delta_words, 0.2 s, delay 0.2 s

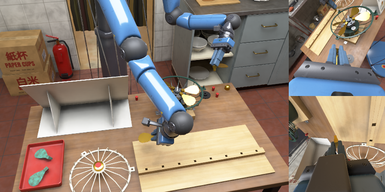R 35 800 656, -34 83 44, -4 46 -89, 11. L 320 698 1007, -43 57 -70, -52 48 71, 11. Base. Camera 901, -1 67 75, 100 1 0

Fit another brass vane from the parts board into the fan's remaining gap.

R right 2 up 1 away 2 tipaway 0 close 11 L right 2 away 2 tipaway 0 close 10 B421467399
